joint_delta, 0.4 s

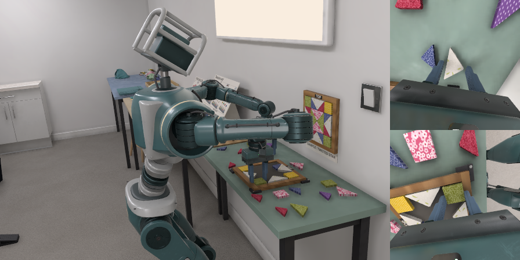R joints 92 31 -106 123 -96 76 2, 336 -82 31, 0 0 -100, -100 1 0, 43. L joints 90 35 -104 89 90 -76 139, 502 164 22, 0 0 -100, 100 -9 0, 52. Torso joints 382. Base. Camera -208 -1240 628, 25 92 -29, 96 -28 -8

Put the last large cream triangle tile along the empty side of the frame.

R499501499500499499495515 L497499499499498502500481 B500500500
